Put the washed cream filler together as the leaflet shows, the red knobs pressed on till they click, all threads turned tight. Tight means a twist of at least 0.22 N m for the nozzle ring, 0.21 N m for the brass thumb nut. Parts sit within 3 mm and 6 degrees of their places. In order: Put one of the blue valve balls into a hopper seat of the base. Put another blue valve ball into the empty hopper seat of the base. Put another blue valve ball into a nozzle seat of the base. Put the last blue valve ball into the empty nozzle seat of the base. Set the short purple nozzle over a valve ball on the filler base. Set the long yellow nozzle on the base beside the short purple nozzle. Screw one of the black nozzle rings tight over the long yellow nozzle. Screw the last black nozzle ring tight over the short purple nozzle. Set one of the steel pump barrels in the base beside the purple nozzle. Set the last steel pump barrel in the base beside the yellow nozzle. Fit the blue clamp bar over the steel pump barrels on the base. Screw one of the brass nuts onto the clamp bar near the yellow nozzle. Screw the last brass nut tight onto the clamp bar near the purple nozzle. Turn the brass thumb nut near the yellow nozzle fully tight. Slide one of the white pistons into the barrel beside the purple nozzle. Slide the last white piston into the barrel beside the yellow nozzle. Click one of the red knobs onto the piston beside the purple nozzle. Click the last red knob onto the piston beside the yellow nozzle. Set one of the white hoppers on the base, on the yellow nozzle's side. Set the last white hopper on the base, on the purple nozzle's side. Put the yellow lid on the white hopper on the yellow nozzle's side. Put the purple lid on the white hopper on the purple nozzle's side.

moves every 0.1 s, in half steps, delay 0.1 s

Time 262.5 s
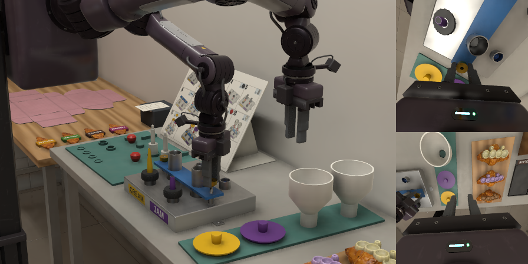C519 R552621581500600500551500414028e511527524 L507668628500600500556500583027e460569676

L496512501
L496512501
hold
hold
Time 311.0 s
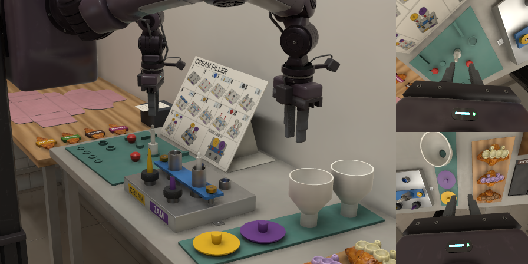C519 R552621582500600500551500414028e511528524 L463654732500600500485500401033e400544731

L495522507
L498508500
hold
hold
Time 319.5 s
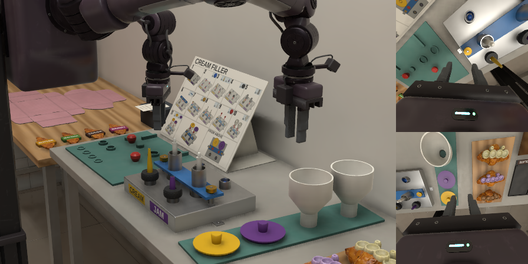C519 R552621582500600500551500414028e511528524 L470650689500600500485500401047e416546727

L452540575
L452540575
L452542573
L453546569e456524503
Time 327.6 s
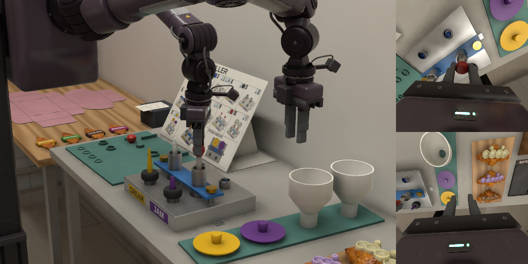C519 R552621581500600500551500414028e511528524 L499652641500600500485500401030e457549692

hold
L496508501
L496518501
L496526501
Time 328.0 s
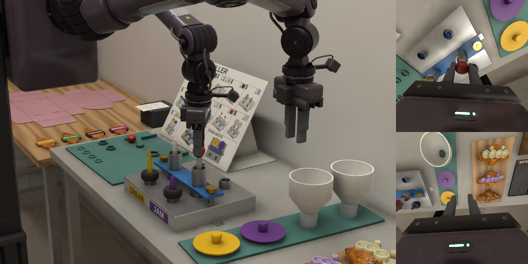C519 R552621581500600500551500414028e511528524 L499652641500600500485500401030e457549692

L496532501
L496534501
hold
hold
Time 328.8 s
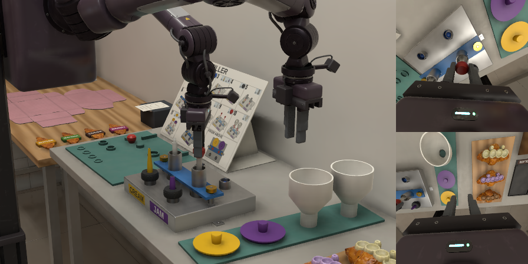C519 R552621581500600500551500414028e511528524 L499653641501600500485500401030e457550691

L494476501
L494468499
L494474499
L496484499
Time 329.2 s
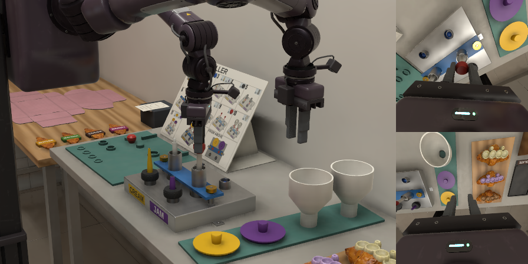C519 R552622581500600500551500414028e511528524 L499649641500600500485500401030e457547692

L496494501
hold
hold
L496512501
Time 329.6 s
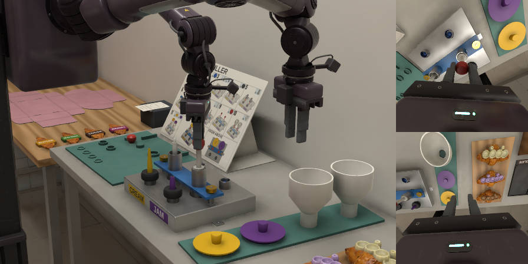C519 R552621581500600500551500414028e511528524 L499647641500600500485500401030e457546693

L496522501
L496524501
L496522501500500500514
hold
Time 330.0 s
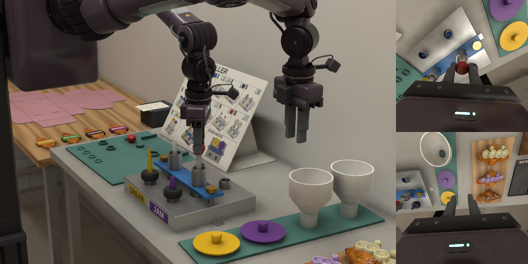C519 R552621581500600500551500414028e511528524 L499651641500600500485500401030e457549692

L496502503
hold
hold
hold
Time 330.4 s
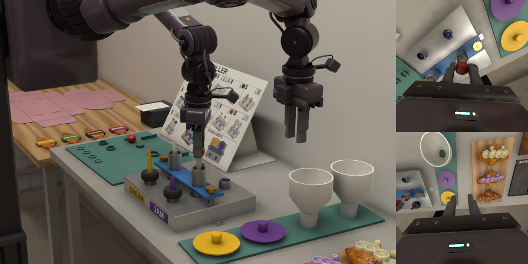C519 R552621581500600500551500414028e511528524 L499653641500600500485500401040e457550692

L498496500
L496482501
L493466508500498500504
L483454528500494500500
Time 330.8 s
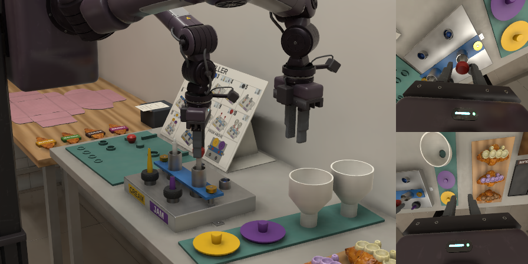C519 R552621581500600500551500414028e511528524 L499652641500600500485500401044e457549692

L473452548500490500500
L464468573500484500500e460474555
L457490589500476500500
L454506591500470500500
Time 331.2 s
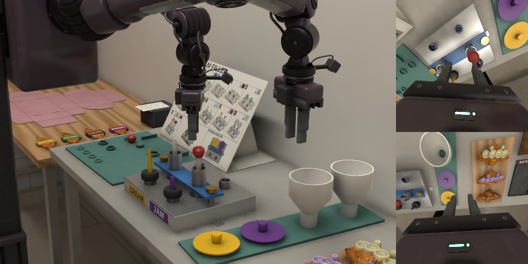C519 R552621581500600500551500414028e511528524 L496643648500600500491500400048e450543702

L454516591500466500500
L453520589500462500500
L455522589500458500500
L455522589500456500500
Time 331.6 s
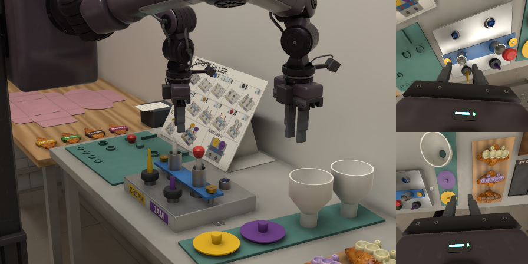C519 R552621581500600500551500414028e511528524 L485645672500600500520500402048e436544717

L454522591500454500500e434506536
L454522591500452500500
L456522591500452500500
L456522591500450502500
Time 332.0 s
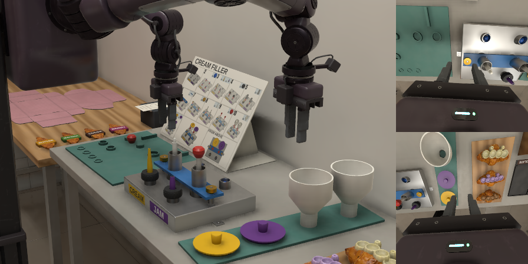C519 R552621581500600500551500414028e511528524 L475650692500600500553500415048e419546726

L456522591500448502500
L455522589502450500500
L455522589502452500500
L455520589500452500500
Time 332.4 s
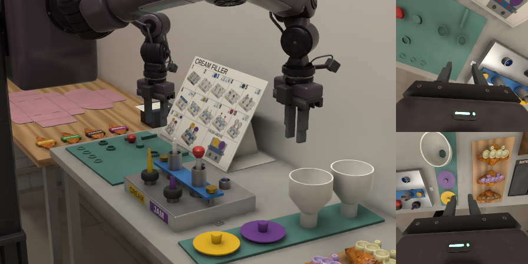C519 R552621581500600500551500414028e511528524 L466656712500600500581500442048e404549731

L455520589500454500500
L455522589500456500500e470504502
L457520589502458500500
L457520589502462500500
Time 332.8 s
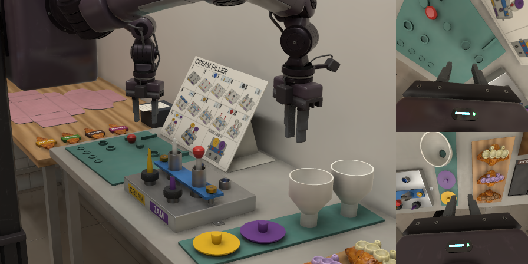C519 R552621582500600500551500414028e511528524 L456661732500600499597500474048e394551732

L457522589500466500500
L457526587500470500500
L460532582502476500500
L465540567502482500500
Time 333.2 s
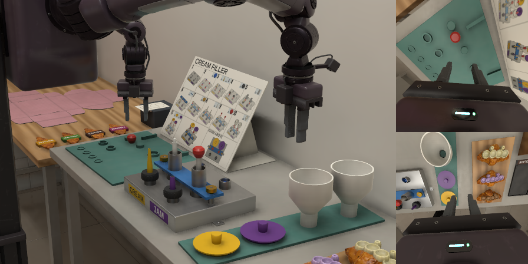C519 R552621582500600500551500414028e511528524 L448665750500600499600500499048e390553732

L476544550500488500500
L485538528
L494528509
L496514501502500500500
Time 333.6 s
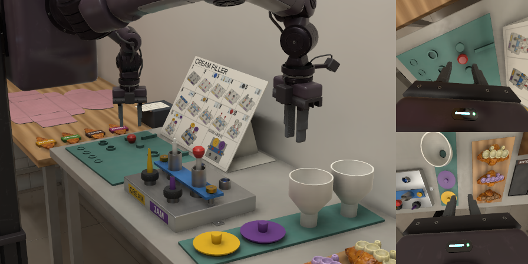C519 R552621582500600500551500414028e511528524 L441676765500600499599501511048e394558731

hold
hold
L500498498
L500500498
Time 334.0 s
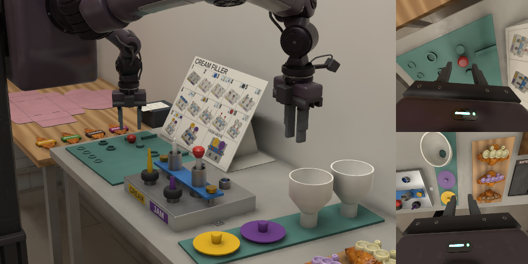C519 R552621582500600500551500414028e511528524 L441678765500600500599500511048e394560731

L502512498
L502524498
L501530496
L501532496e527518492
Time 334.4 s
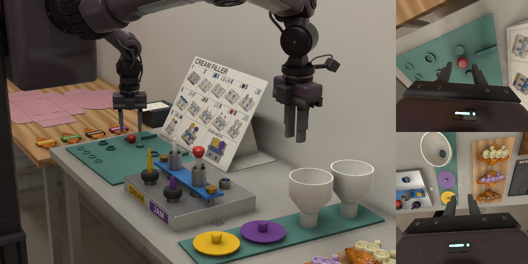C519 R552621582500600500551500414028e511528524 L441681765500600500599500511048e396561730

L500528498
L500520498
L497510496
hold
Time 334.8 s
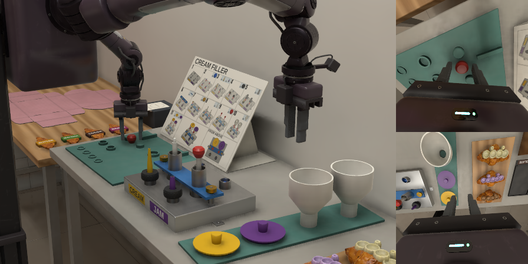C519 R552621582500600500551500414028e511528524 L442688764500600500599500511048e400565729

hold
L498498498502500500460
L498498498500500500460
L500498498500500500460
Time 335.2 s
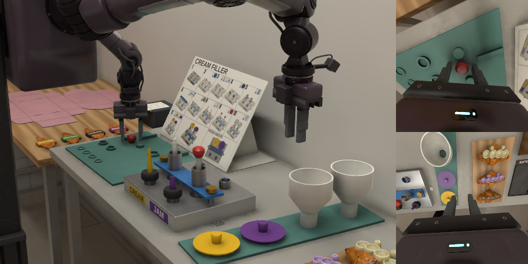C519 R552621582500600500551500414028e511528524 L442688765500600500599500511048e400565729

L500498498500500500460
L497498496500500500469
hold
L498496498
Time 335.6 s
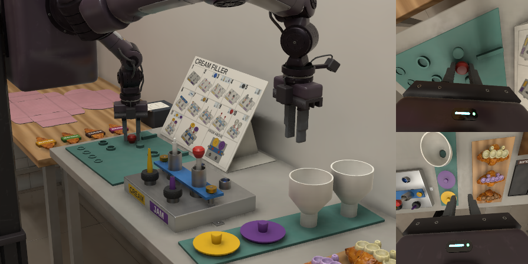C519 R552621582500600500551500414028e511528524 L442688765500600500599500511030e400565729

L499482496
L502462489
L510446471
L518438451
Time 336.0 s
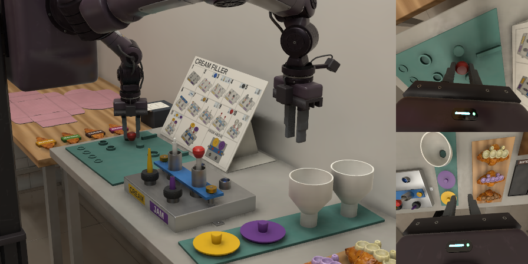C519 R552621582500600500551500414028e511528524 L442684764500600500599500511030e398563730

L527440433
L532448418
L536456411e502482502
L538462408e515488501
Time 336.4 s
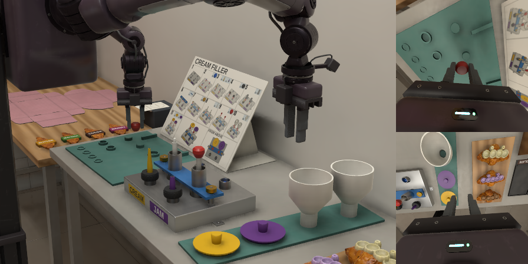C519 R552621582500600500551500414028e511528524 L448671750500600500599500511030e391556731

L536464409e518490500
L536464409e522494499
L536462409e535492499
L536464409
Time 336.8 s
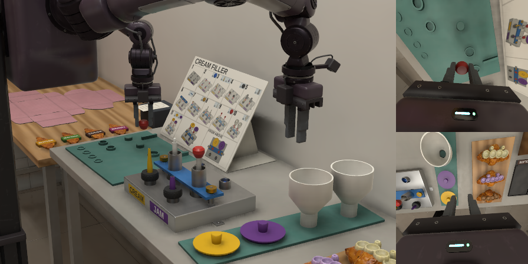C519 R552621582500600500551500414028e511528524 L457663730500600500599500511030e394553732

L536464409
L536462409
L536462409
L536464409
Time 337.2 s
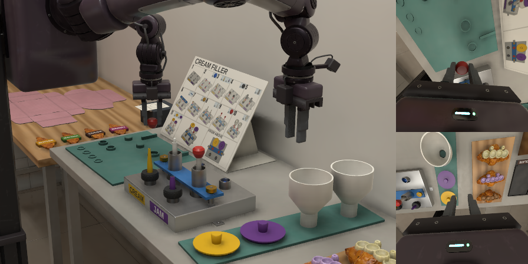C519 R552621581500600500551500414028e511528524 L465655709500600500599500511030e403552731

L536464409e570494481
L536464411e569490479
L536464411e574490472
L534468409e579478465
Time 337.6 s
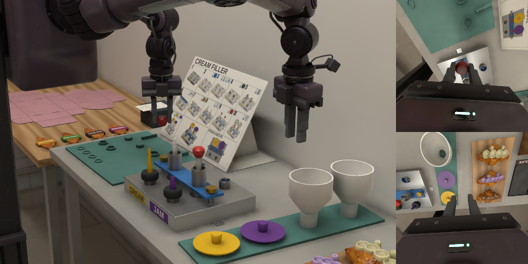C519 R552621581500600500551500414028e511528524 L474647689500600500599500511030e417551727

L532480418e578476461
L526498431
L515512456
L506520480500500498500
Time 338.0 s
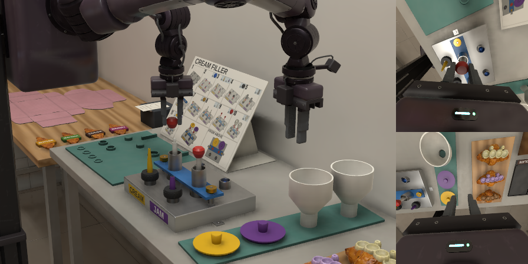C519 R552622581500600500551500414028e511528524 L481643671499600500599501511030e433548719

L497516496
hold
hold
hold
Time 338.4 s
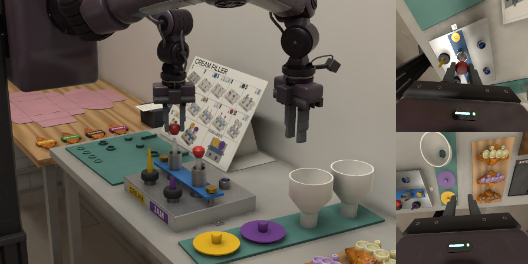C519 R552621582500600500551500414028e511528524 L482646668500600500599500511030e435550718

hold
hold
L498508502
L496516503
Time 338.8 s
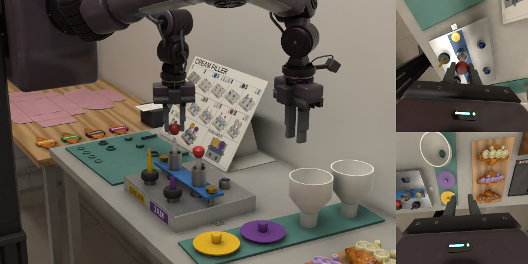C519 R552621581500600500551500414028e511528524 L482646668500600500599500511030e435550717

L496516501
L496516501
L496516501
L496512501
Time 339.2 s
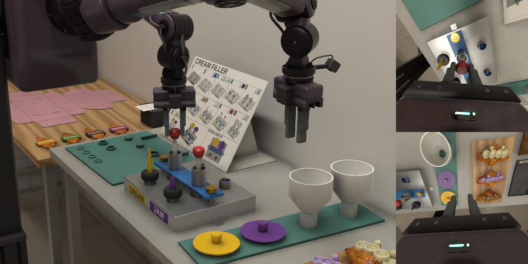C519 R552621581500600500551500414028e511528524 L482650668500600500599500511030e435552717

L498506500
hold
L496500501
hold
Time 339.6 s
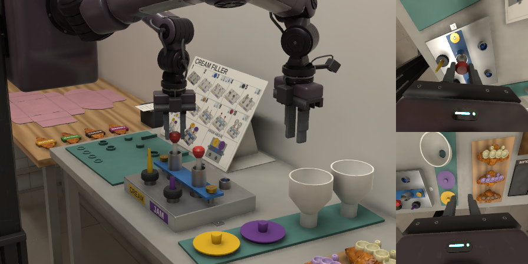C519 R552621581500600500551500414028e511528524 L483652668500600500599500511030e436553717

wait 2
L496508501
L496518501
L496526501
L496532501
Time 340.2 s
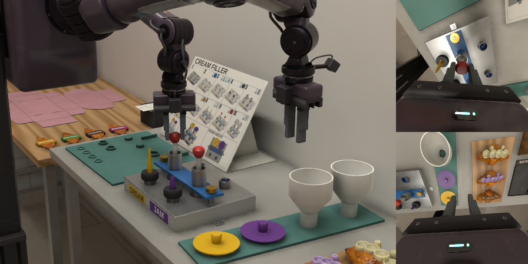C519 R551621581500600500551500414028e511528524 L483652668500600500599500511030e436553717

L496532501
hold
hold
hold
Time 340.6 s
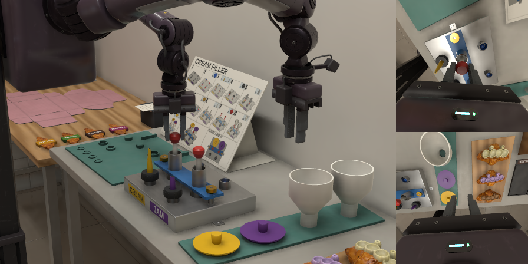C519 R551621581500600500551500414028e511528524 L483653668500600500599500511030e436554716

L494518501
L494506501
L494492501
L496476501
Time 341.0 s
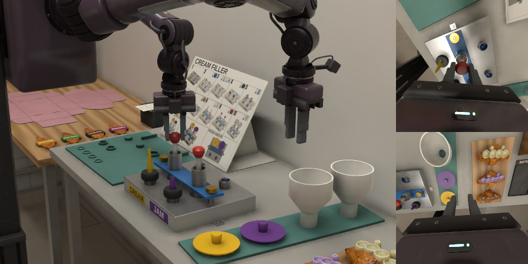C519 R552622581500600500551500414028e511528524 L483653668500600500599500511030e436554717

L496468499
L494472499
hold
hold
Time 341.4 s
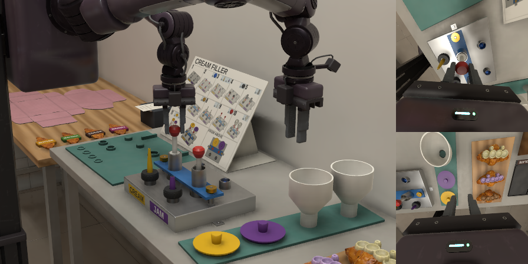C519 R552621581500600500551500414028e511528524 L482647668500600500599500511030e435551718

L498500502
hold
L496498501
hold
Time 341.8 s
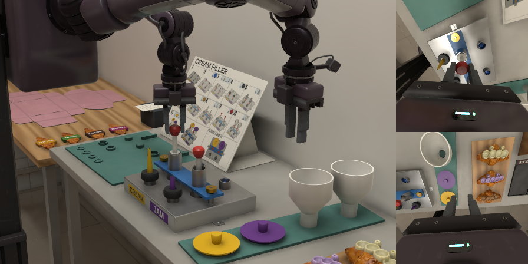C519 R552621581500600500551500414028e511528524 L483647669500600500599500511030e435551718

L496504501e507496494
L496516501
L494524501
L494524501
